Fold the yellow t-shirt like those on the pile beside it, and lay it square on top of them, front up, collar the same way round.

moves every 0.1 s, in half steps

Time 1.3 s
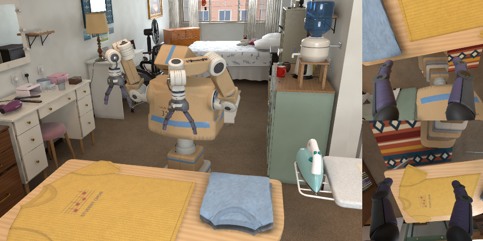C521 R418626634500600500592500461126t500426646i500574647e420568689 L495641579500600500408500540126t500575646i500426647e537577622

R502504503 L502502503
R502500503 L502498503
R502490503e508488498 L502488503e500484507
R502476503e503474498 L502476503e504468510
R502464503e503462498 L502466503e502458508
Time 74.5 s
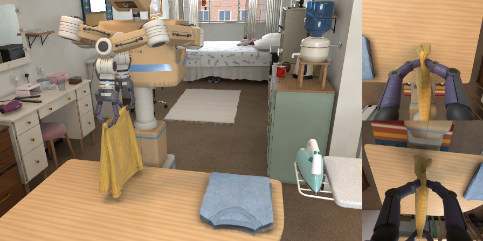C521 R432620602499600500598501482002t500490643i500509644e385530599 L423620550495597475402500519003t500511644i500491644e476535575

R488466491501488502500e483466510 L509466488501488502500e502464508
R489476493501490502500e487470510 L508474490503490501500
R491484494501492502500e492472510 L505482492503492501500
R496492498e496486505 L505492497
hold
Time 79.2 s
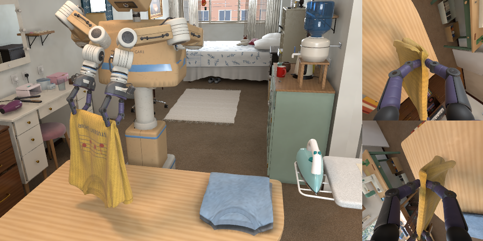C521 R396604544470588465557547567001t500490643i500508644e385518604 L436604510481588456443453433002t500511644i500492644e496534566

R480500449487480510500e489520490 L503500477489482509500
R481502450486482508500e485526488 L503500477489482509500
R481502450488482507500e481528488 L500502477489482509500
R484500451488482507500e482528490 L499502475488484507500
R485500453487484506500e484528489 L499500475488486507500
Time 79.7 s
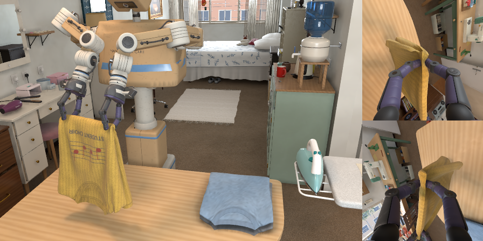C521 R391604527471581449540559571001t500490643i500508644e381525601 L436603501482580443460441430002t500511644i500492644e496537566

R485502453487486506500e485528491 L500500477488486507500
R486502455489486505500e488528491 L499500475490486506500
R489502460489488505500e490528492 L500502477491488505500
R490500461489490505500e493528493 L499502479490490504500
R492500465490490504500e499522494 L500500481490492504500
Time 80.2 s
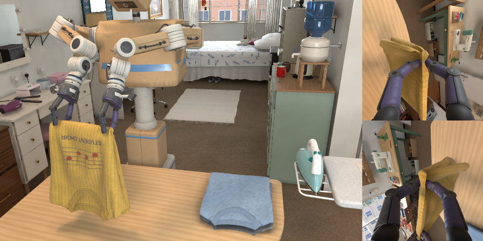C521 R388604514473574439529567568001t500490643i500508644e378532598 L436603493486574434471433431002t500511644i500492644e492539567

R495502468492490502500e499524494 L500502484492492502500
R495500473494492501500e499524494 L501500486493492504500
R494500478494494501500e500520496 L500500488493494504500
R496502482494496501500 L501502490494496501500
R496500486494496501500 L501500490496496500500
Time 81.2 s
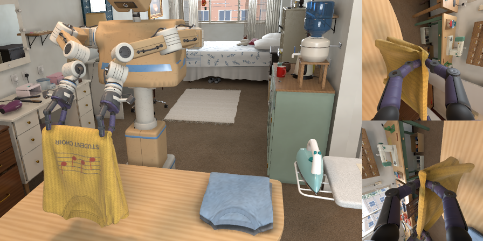C521 R386603504477569432522572566001t500490643i500508644e378538597 L436603487488569429478428434002t500511644i500492644e488543568

hold
hold
hold
hold
R500500507 L503498505
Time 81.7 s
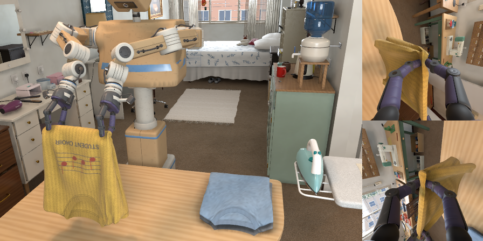C521 R386604504477569432522572566001t500490643i500508644e378538597 L436603487488569429478428434002t500511644i500492644e488543568

hold
hold
L501502506
R500502504
hold
hold
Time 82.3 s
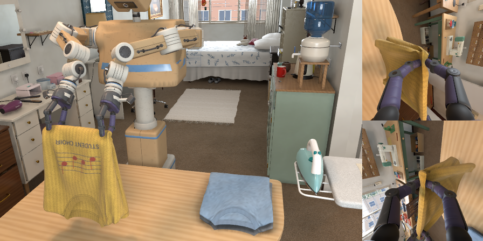C521 R386604504477569432522572566001t500490643i500508644e377538597 L436603487488569429478428434002t500511644i500492644e488543568

hold
hold
hold
hold
hold
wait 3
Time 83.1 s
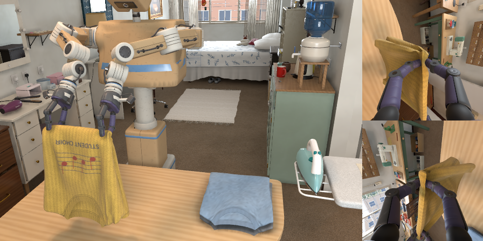C521 R386604504477569432522572566001t500490643i500508644e377538597 L436603487488569429478428434002t500511644i500492644e488543568

B500501500
B499506501
R500500504 B498513502
B497521503
B495529504
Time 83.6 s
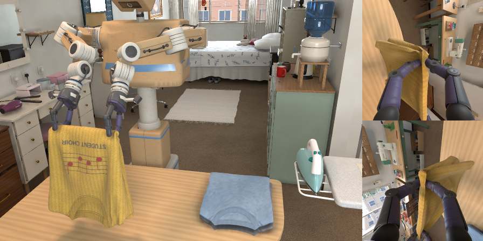C521 R394604503477569432522572566001t500490643i500508644e383538596 L443603486489569429478428434002t500511644i500492644e494543567

B494536504
B493541505
B492546506
B491552507
B490558508
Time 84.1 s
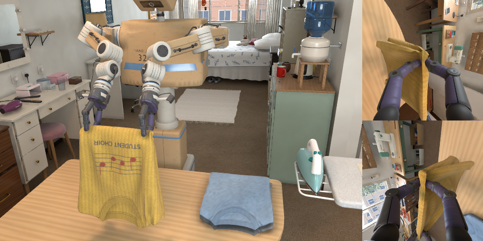C521 R423604500479569431520572566001t500490643i500508644e409538593 L473603485490569428479428434002t500511644i500492644e520543567

B490559508
B489562509
B489563509
B489563508
L502500503 B489563508
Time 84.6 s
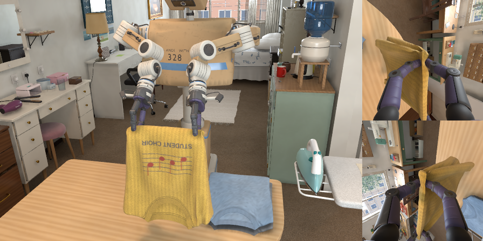C521 R463604497481569431518572567001t500490643i500508644e445538590 L514603483492569428482428433002t500511644i500492644e557543567

B489561509
B490560508
B491556507
B491551507
R484502524 B492545506
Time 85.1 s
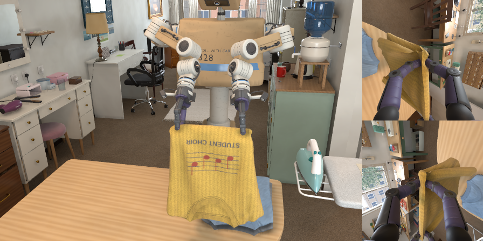C521 R498602494482568429518573566001t500490643i500508644e473535588 L549603483495569428483428433002t500511644i500492644e590541569

R501512525 B493539505
L505504504 B494533505
R492508510503500501500 B496527504
B497518502
B498511501
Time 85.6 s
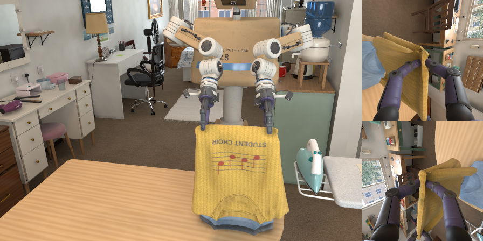C521 R517603495483570430516572568001t500490643i500508644e491535587 L568603483495569428485428432002t500511644i500492644e608541570

hold
hold
hold
hold
hold
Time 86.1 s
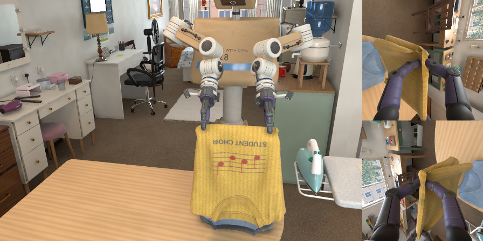C521 R517604495484570430515572568001t500490643i500508644e493535587 L568603483496569428484428432002t500511644i500492644e610541570

hold
hold
R493502511 L500500507
hold
hold
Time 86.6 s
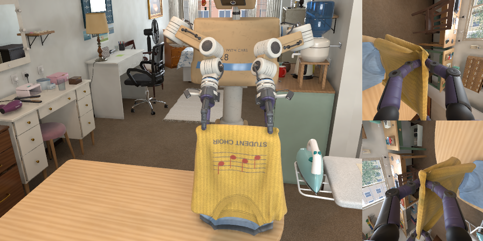C521 R517604495484570430515572568001t500490643i500508644e493535587 L568603483496569428484428432002t500511644i500492644e610541569

hold
hold
hold
hold
hold
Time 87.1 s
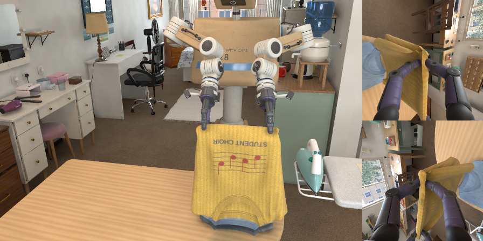C521 R517604495484570430515572568001t500490643i500508644e493535587 L568603483496569428484428432002t500511644i500492644e610541569

hold
hold
hold
hold
hold
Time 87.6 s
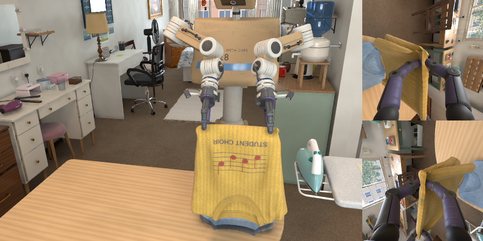C521 R517604495484570430515572568001t500490643i500508644e493535587 L568603483496569428484428432002t500511644i500492644e610541569

hold
hold
hold
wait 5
R493508504498500501500 L498504501498500501500
R493512497494500501500 L498510492494500501500
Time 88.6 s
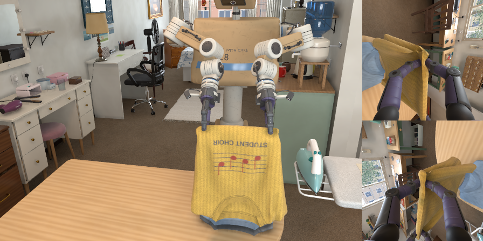C521 R517604494484569429515573567001t500490643i500508644e493535587 L568604482495568427485427433002t500511644i500492644e610542569

R493518493494500501500 L497516488494500501500
R493522493495500503500e551556495 L497522488494500501500
R495530496495500503500 L497526488494500501500
R493538500 L498532492
R494544501 L500540496
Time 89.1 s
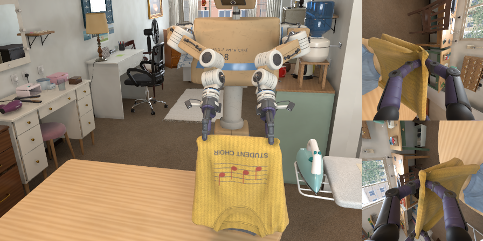C521 R517612489482566427514575564001t500490643i500508644e496544586 L568611477495565424485424436002t500511644i500492644e607548570

R494550509 L499548503
R497552523500498500500 L502550515
R499548536 L504548530500500500500
R499548545502500499500e521544504 L508548540503500501500
R501546548504500500500 L507544542504500500500
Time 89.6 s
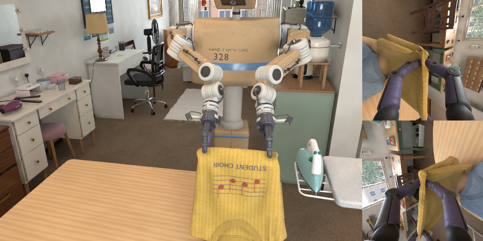C521 R518623492482566427515575564001t500490643i500508644e496552586 L568623480494565425485425436002t500511644i500492644e609555570

R503544550506500499500 L508540544504500500500
R505540551506498499500 L508540544506500499500
R505538551506500499500 L511538545506500499500
R504538549508500498500 L510536548508500498500
R506538548509500499500 L509536546508498498500
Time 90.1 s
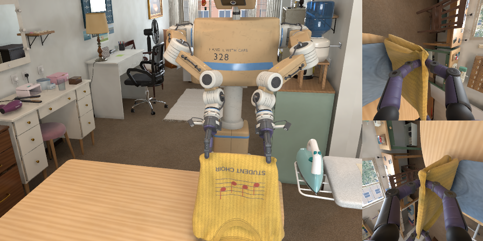C521 R520636505484571431516571569001t500490643i500508644e492556586 L571635492495570429484429432002t500511644i500492644e615558568

R504536549507500500500 L509536546508498498500
R506536548506500499500 L509538546506500499500
R506538548506500499500 L509538546506500499500
R505538546506500499500 L509538546506500499500
R504538545504500500500 L509538546506500499500
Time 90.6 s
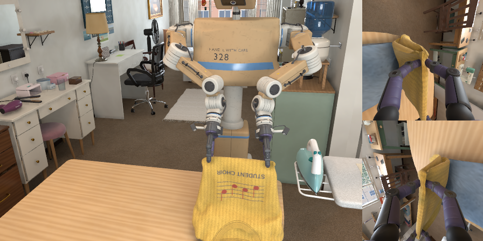C521 R523646516485575435517566573001t500490643i500508644e491560587 L574645504496574433483433428002t500511644i500492644e619563568

R505538546504500500500t500523488 L509540546
R507534542 L509536541503498498500
R502524529502500499500 L505522527
Rt500523487i500467478
hold
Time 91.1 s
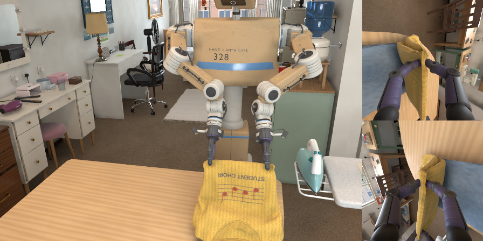C521 R525652523485576437517565574001t500490644i500508644e491565587 L576652510497575434482435426002t500511644i500492644e621567569

hold
hold
hold
R496498505 L496500505
R495498503
hold
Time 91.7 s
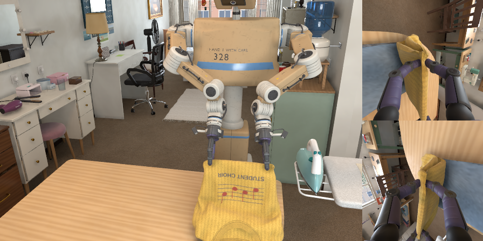C521 R525652522485576437517565574001t500490644i500508644e491565587 L576652510497575434482435426002t500511644i500492644e621567569

hold
hold
hold
hold
hold
hold
hold
L497500507
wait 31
R497506511 L501504509
R498510515 L501510513503500501500
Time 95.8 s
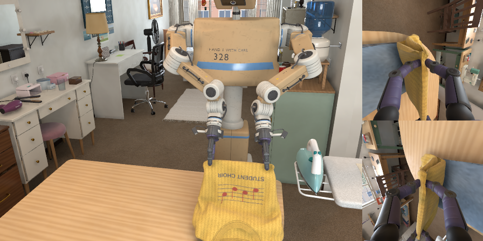C521 R525653523485576437517565574001t500490644i500508644e491565587 L576652511497575434482435426002t500511644i500492644e621567569

R501514521 L503516520
R501520525503500501500 L504520526502500499500
R502524529 L504524530
R503528536502500499500 L506528534502500499500
R505532539503500498500 L507530538504500500500e515514502
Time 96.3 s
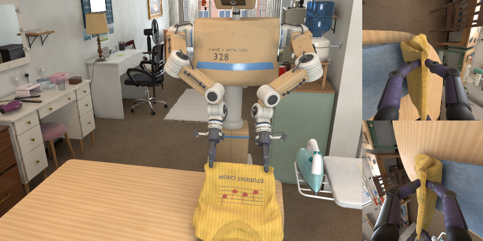C521 R526658529486577438517564575001t500490644i500508644e492569588 L577658516496576435482436425002t500511644i500492644e622570570

R505534539504500500500 L508532540504498500500e513510502
R505532539504500500500 L508532540503498498500e514514503
R505532539 L508532540505500497500
R506532541504500500500 L508534540506500499500
R506532541506500499500 L506534541506500499500
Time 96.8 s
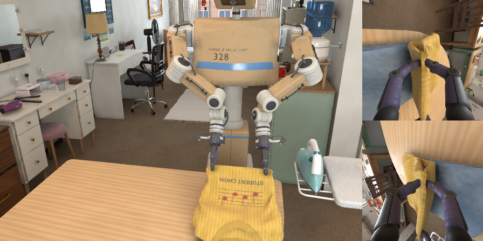C521 R529668540486580442518560578001t500490644i500508644e493575590 L580668527497579439481440422002t500511644i500492644e623575571

R505532539506500499500 L507532542
R505532542 L506530541504498500500
R505530542503500498500 L508532540506498499500
R505530539506500499500 L508530540506500499500
R506532541506500499500 L507530542506500499500
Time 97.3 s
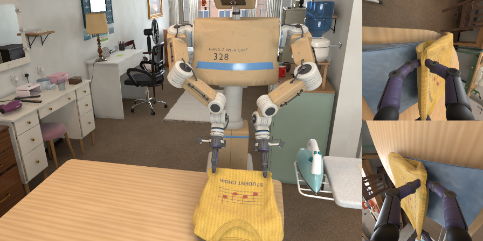C521 R531676549487583445519556581001t500490644i500508644e495581593 L582676537498582443481443420002t500511644i500491644e624581573

R506530541504500500500 L509530541505500497500
R507528542504500500500 L509530541505500497500
R508528544503500498500e522528517 L507528542
R507526542503498498500 L508526544504500500500
R506526544504498500500 L508526544
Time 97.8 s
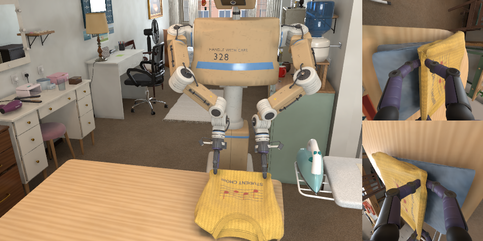C521 R534685561488585449519552583001t500490644i500508644e496588597 L585684548499585447480448417002t500511644i500491644e625586576

R507524542 L510524543503500498500
R508518540502500499500 L511518540503498498500
R506514536503500498500 L509514537
R503510531 L505510532502500499500
R501508525 L503506524
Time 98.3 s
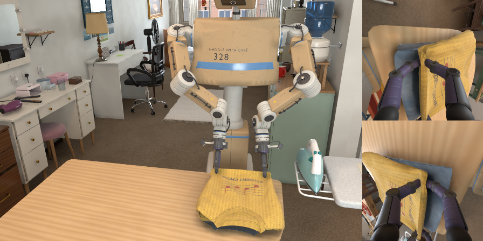C521 R536689570489586451519550584001t500490644i500508644e497592600 L588689557500586448480449416002t500510644i500491644e627591579

R502504518 L502504518502500499500
R500502512
hold
L499500506
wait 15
R498502508 L498500508
